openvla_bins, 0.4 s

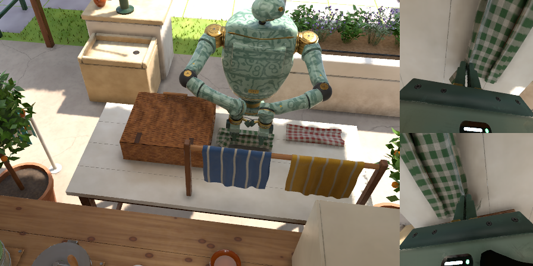R 177 26 1889, 1 71 70, -15 70 -70, 2. L 312 44 1875, -1 70 71, 13 -70 70, 7. Base. Camera 1474, 0 -68 -73

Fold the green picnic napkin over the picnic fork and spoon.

131 104 143 122 127 129 12 132 104 143 122 127 129 17 128 128 128
